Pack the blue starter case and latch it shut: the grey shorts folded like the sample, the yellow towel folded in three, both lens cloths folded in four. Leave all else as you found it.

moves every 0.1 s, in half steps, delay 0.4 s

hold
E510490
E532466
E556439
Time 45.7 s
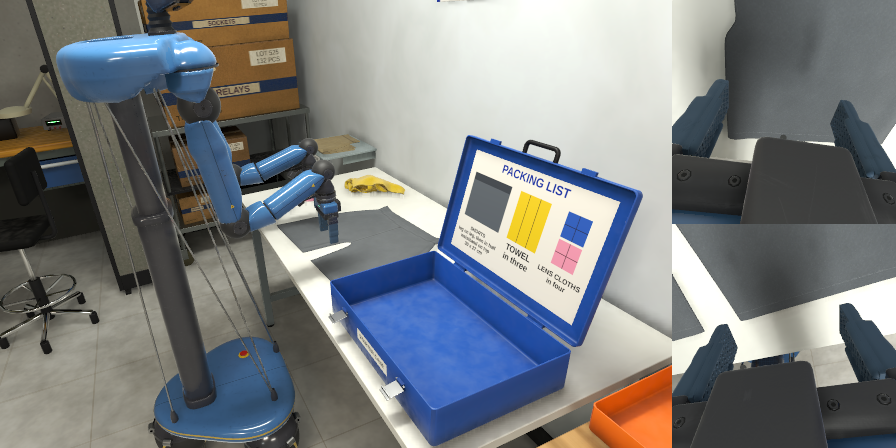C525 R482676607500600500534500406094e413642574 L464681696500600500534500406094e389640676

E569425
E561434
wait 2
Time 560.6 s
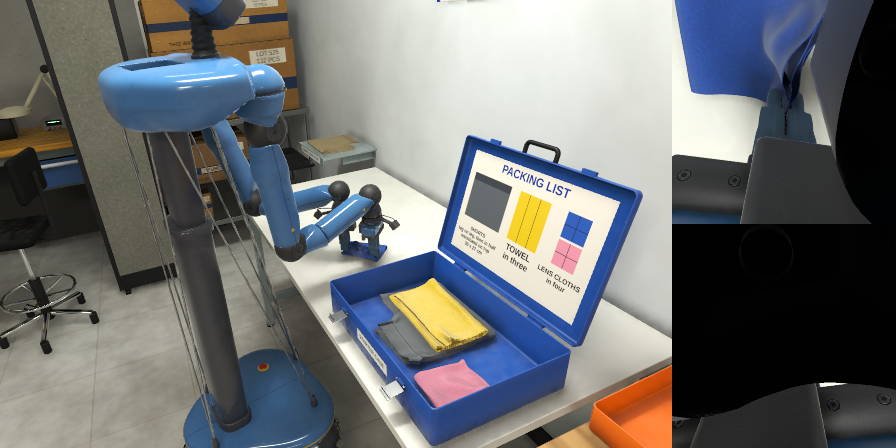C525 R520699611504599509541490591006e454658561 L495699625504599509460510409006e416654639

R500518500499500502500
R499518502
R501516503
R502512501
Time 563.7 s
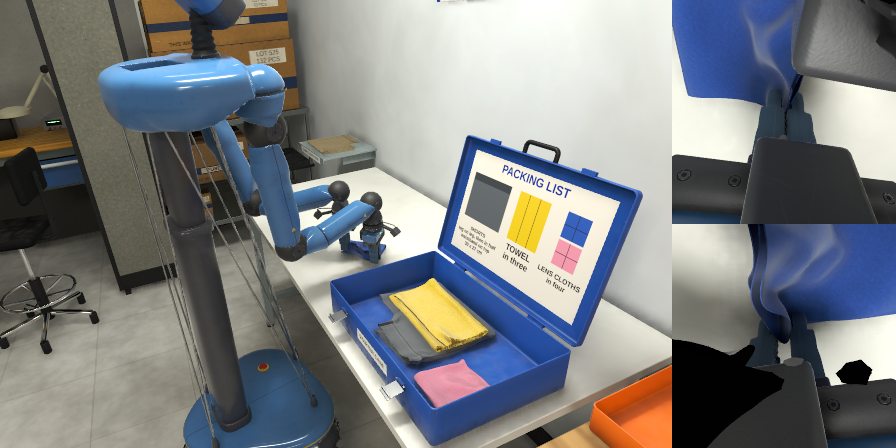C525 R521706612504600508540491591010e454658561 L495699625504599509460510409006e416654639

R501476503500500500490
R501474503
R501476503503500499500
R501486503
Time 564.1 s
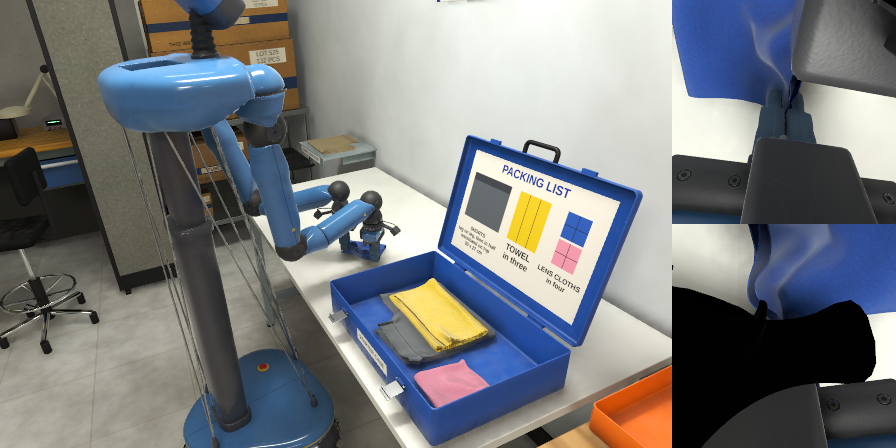C525 R521704612504600508540491591006e455658561 L495699625504599509460510409006e416654639

hold
hold
hold
hold
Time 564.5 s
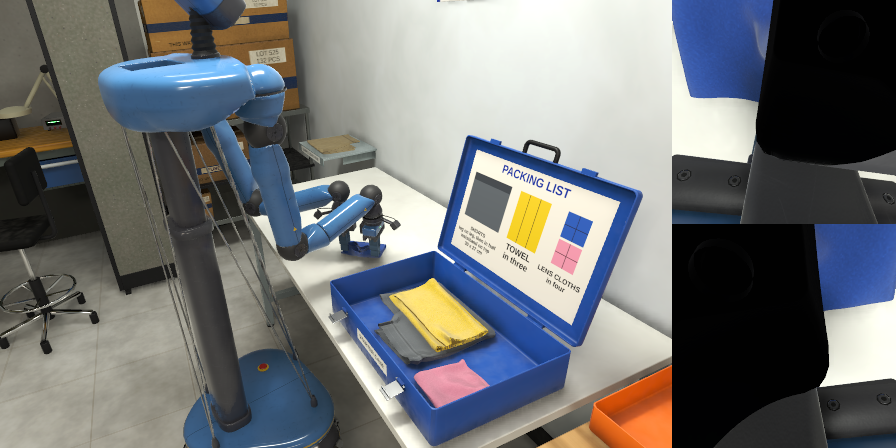C525 R521700613504600509540490591005e455658562 L495699625504599509460510409006e416654639

hold
hold
hold
hold
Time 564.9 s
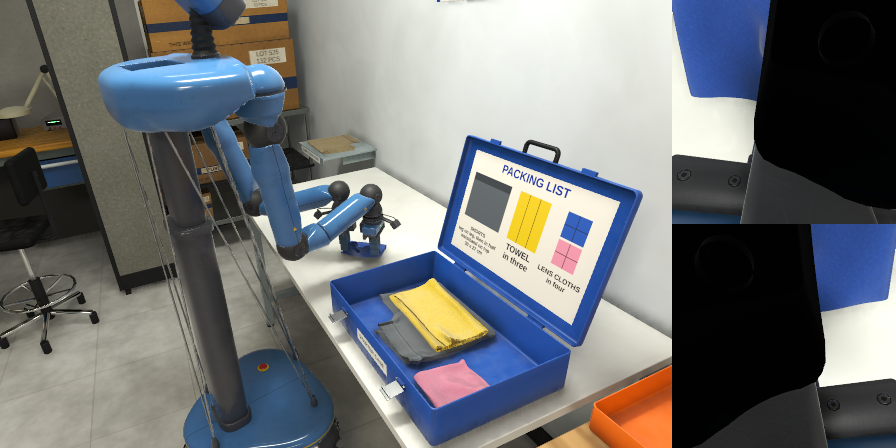C525 R521699613504599509540490591005e456658562 L495699625504599509460510409006e416654639

hold
hold
hold
hold
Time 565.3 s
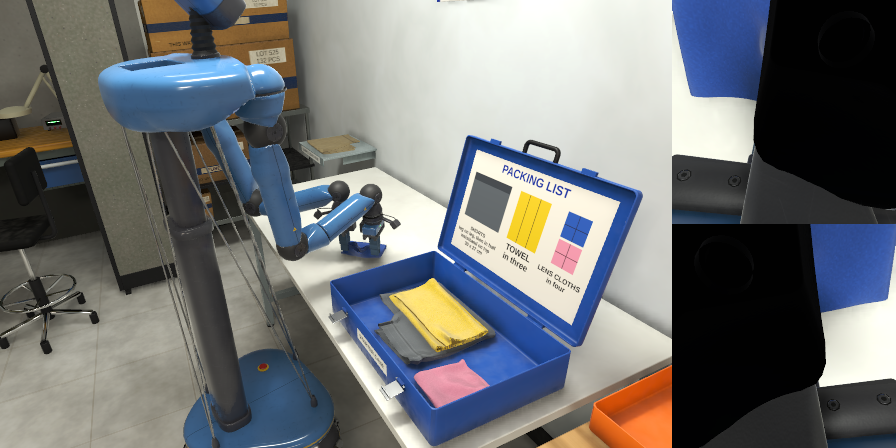C525 R521699613504599509540490591005e455658562 L495699625504599509460510409006e416654639

hold
hold
R500498500
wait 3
R500492500e498494499 L498492499e500494500
R500480500e498480499 L498480499e500480500
R500468500e498466499 L500468500e500466500
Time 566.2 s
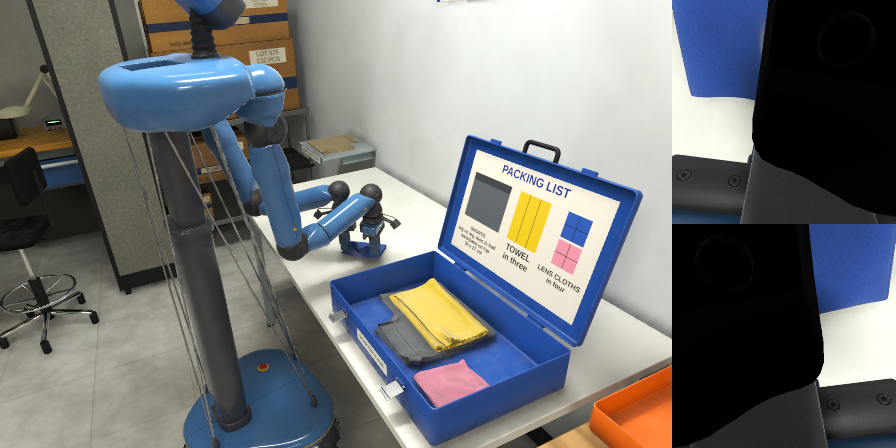C525 R521699613504599509540490591005e456658562 L495699625504599509460510409006e416654639

R498458499e498460499 L500458500e500460500
R498448499e500460500 L500448500e503458499
R500448500e502460501 L500448500e503460499
R500456500e502460501 L500456500e500460500
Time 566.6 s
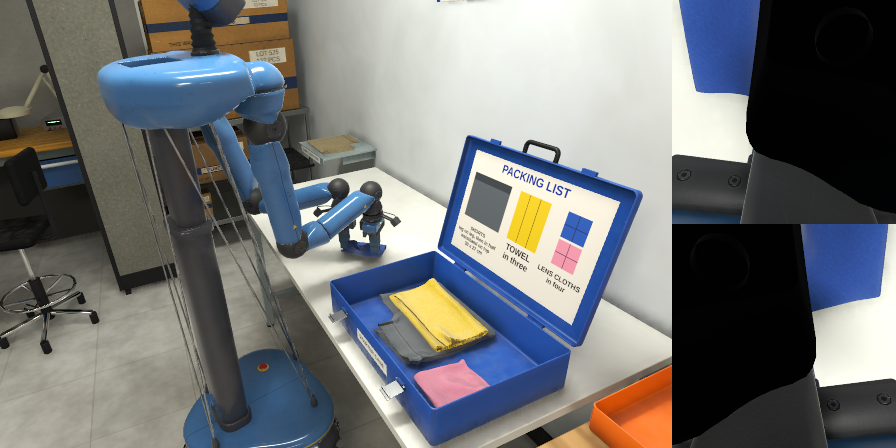C525 R521696613504599509540490591006e456656562 L495696625504599509460510409006e416652639

R500460500e500460500 L500460500e500460500
R500460500e500460500 L500460500e500460500
R500460500e500460500 L500460500e500460500
R500462500e498460499 L500462500e500460500
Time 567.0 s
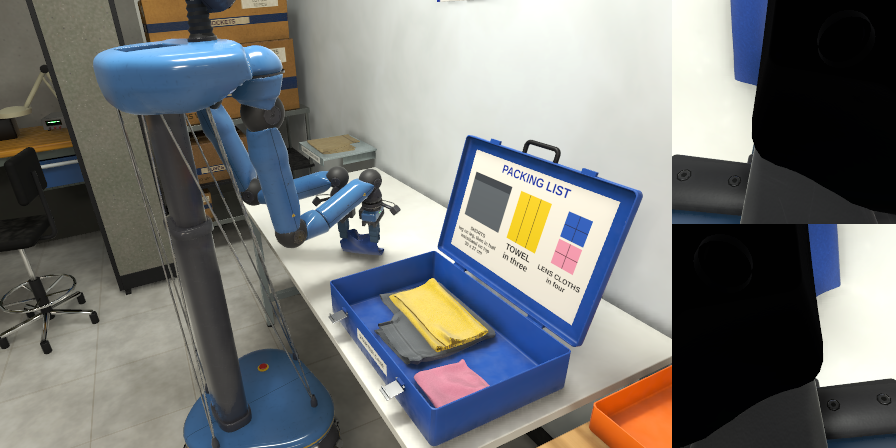C525 R521684613504599509540490591006e456645562 L495684625504599509460510409006e416641639

R500460500e498460499 L500462500e500460500
R500460500e498460499 L500460500e500460500
R500462500e498460499 L500460500e498460499
R500462500e498460499 L500462500e498460499
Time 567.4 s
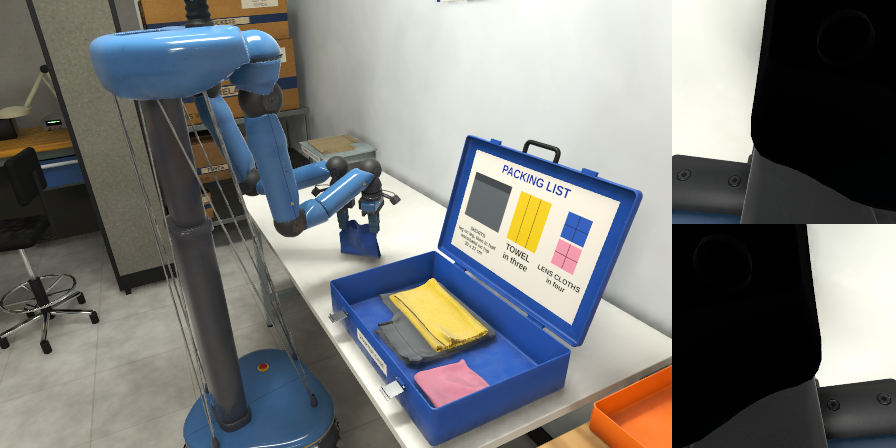C525 R521675613504599509540490591006e456636562 L495675625504599509460510409006e416632639

R498468499e497460498 L498468499e497460501
R500480500e497470498 L498480499e497470501
R500492500
hold
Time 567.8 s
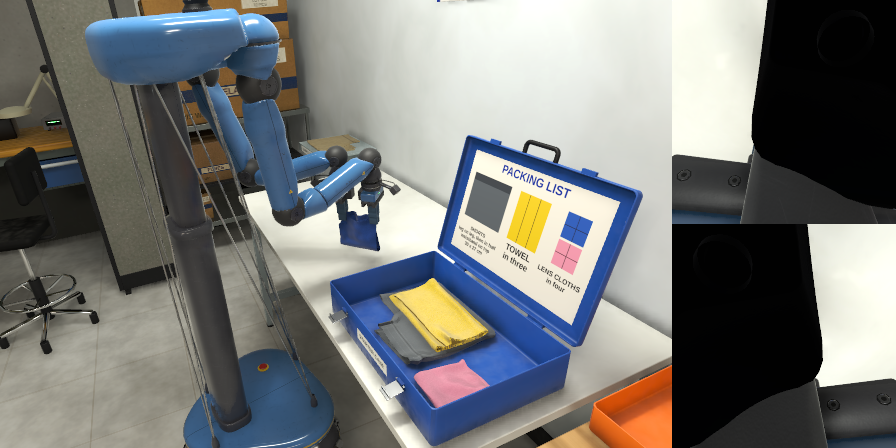C525 R521668613504599509540490591006e456629562 L495668625504599509460510409006e416625639

hold
hold
hold
hold
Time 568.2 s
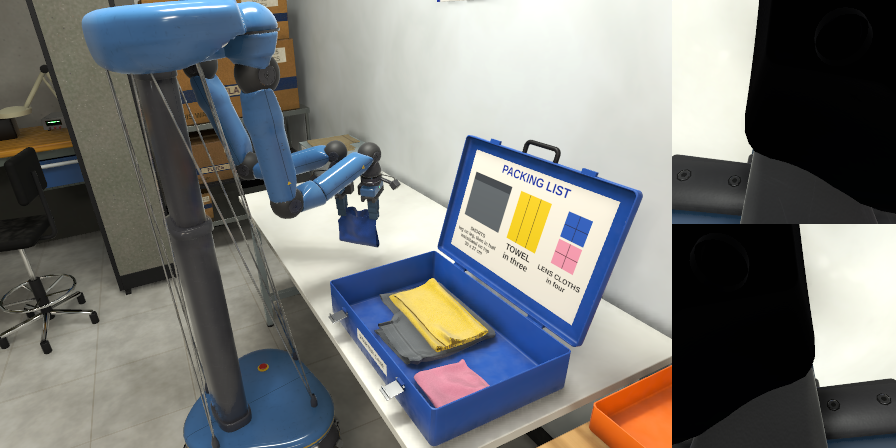C525 R521664613504599509540490591006e456623562 L495664625504599509460510409006e416619639

hold
R502496504501502498500 L503494507501502498500
R505492510504506498500 L509490515504504498500
R510484518505510496500 L515484529505510496500
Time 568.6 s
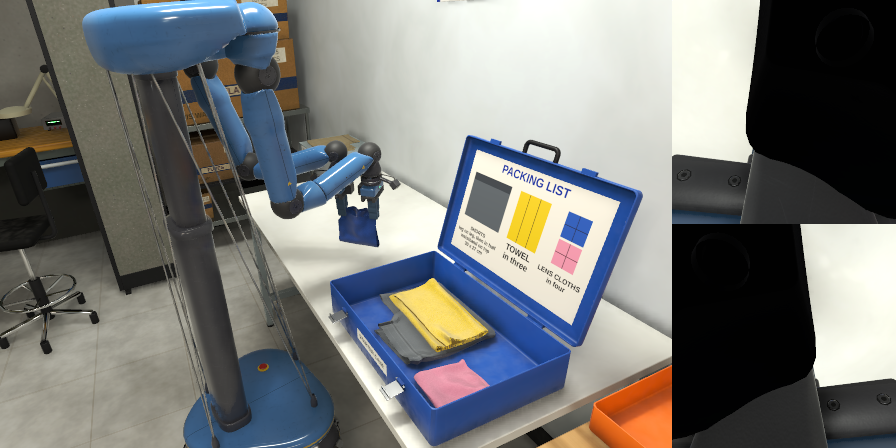C525 R521664613504599509540490591005e456623562 L495664625504599509460510409006e416619639

R516478527507512493500 L521478540507514493500
R520472535510516492500 L526472551510516492500
R521468540511520490500 L532468557511520490500
R521466540511520490500 L534466558511520490500
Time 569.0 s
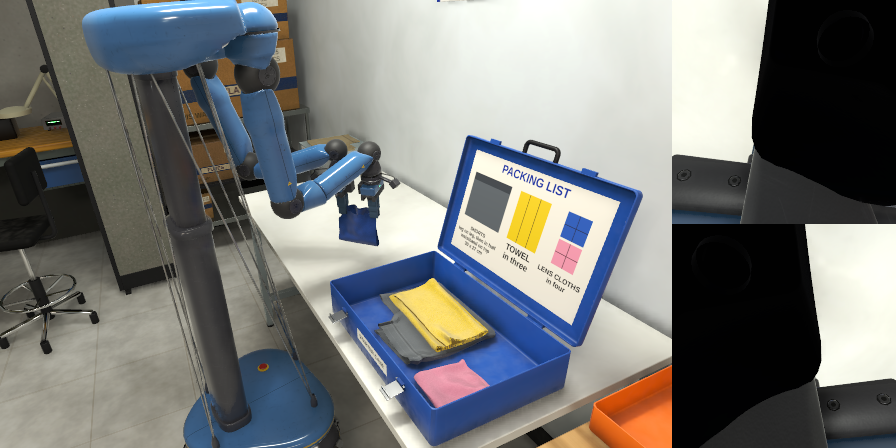C525 R522663615506599511543487589005e456623562 L496663627506599511457512410006e416619639

R521466540511520490500 L534468558511520490500
R521468540511520490500 L535466556511520490500
R521468540511520490500 L535466556514520490500
R521466540511520490500 L535468556514520490500
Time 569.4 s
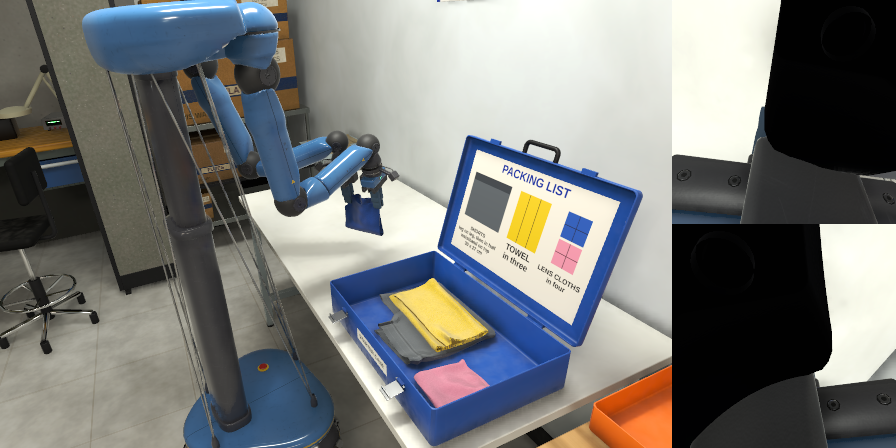C525 R527656624515597518555477580006e459623565 L503656640515597517445523419006e418619642

R520466542510520492500 L535468556511520490500
R520466542511520490500 L538466556511520490500
R520468539511520490500 L536466555511520490500
R518470538510518492500 L532470550511518490500
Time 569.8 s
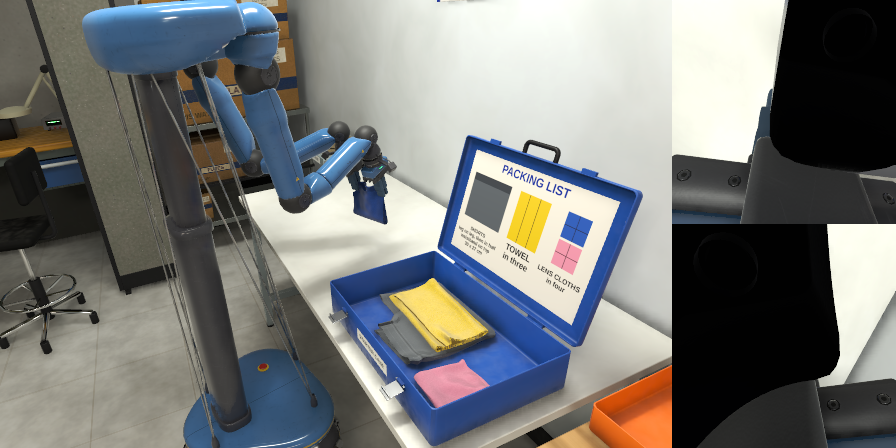C525 R531649632524594522563467570006e461622568 L510649652524595522437532430006e420618643

R515474531510516492500 L529474540510516492500
R510482521506510494500 L520480528506512494500
R506488513504506498500 L511488517503506495500
L503494507
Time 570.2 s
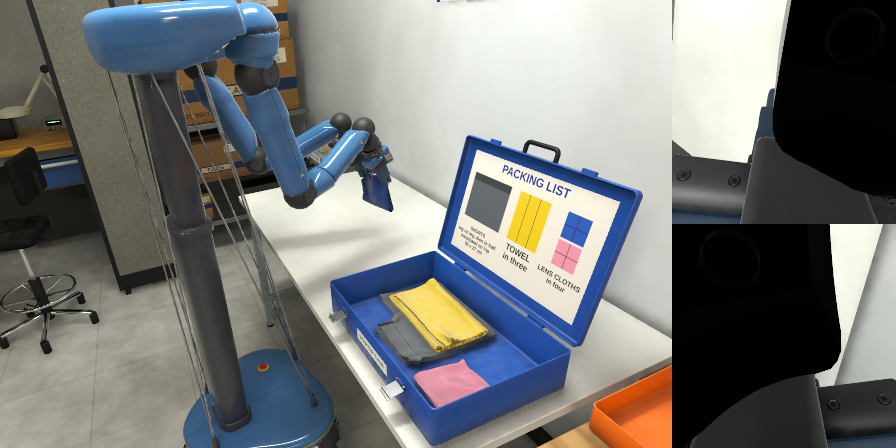C525 R536642641534591525571458557006e464621573 L518642664534591525429542443006e423617646

hold
L500500500502500501500
hold
hold
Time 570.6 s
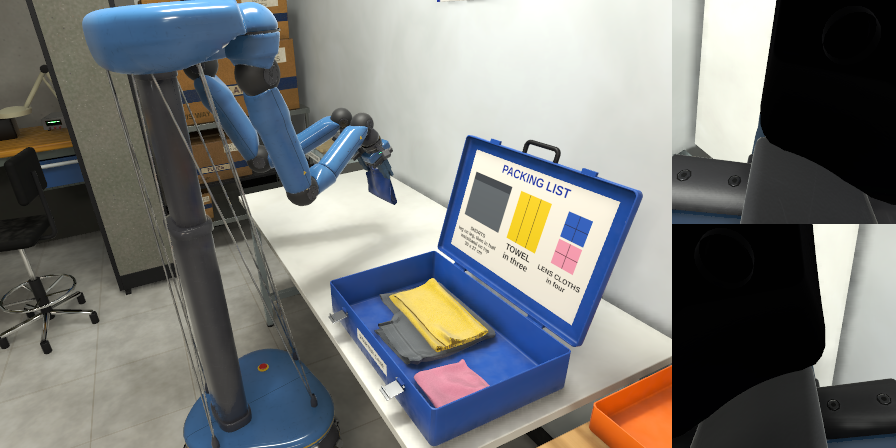C525 R538639646539588526573453549006e466620576 L522639670539588526427547450006e424616649

hold
hold
L498498499
hold
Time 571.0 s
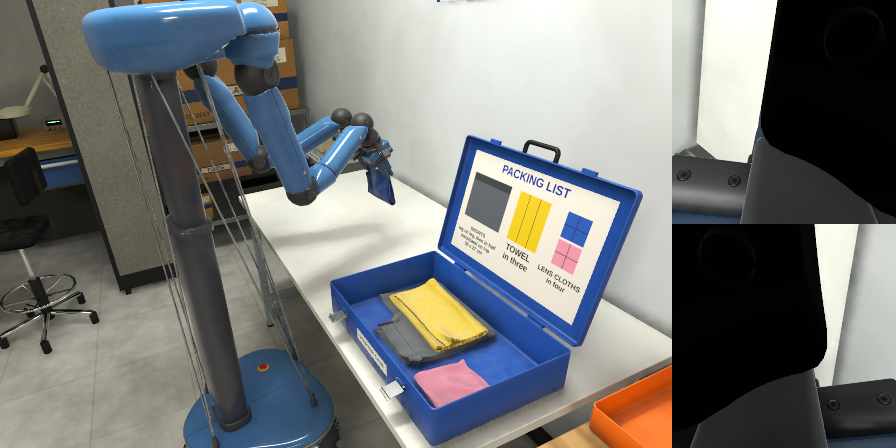C525 R538639645539588527573453549006e466620576 L522639670539588527427547450006e425616649

hold
hold
hold
hold
R500500500500500500500
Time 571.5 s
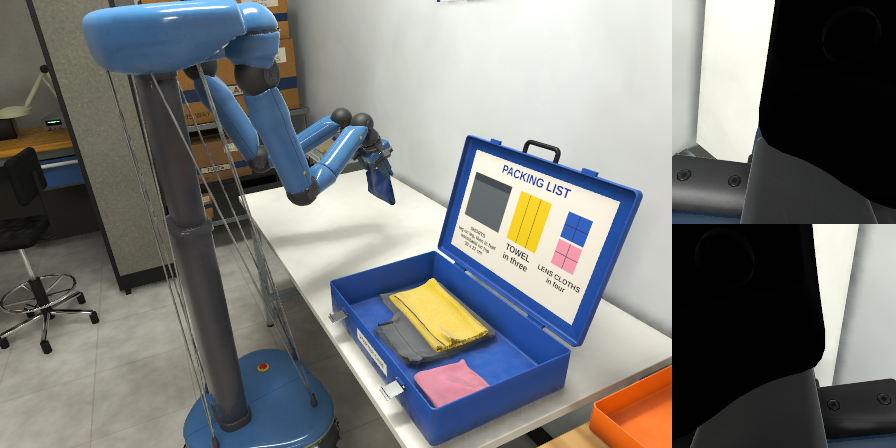C525 R538639645538588526573453550006e466620576 L521639670539588527427547450006e424616648

hold
hold
hold
hold
hold
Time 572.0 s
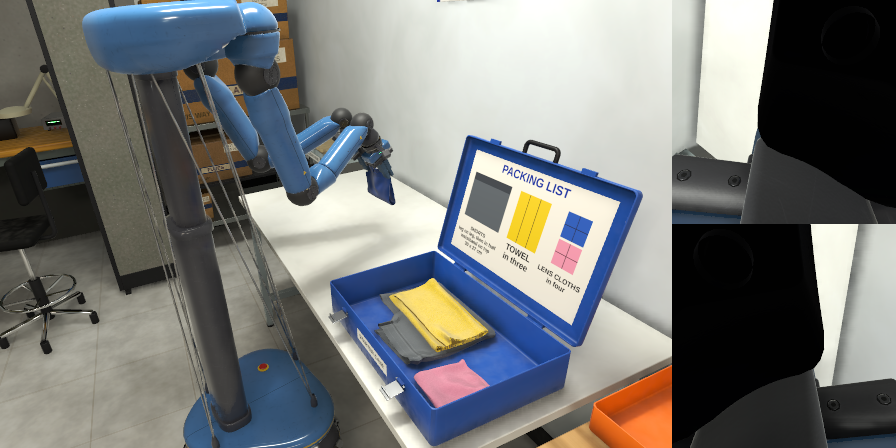C525 R538639645539588527573453549006e466620576 L521639670539588527427547450006e424616648

hold
hold
hold
hold
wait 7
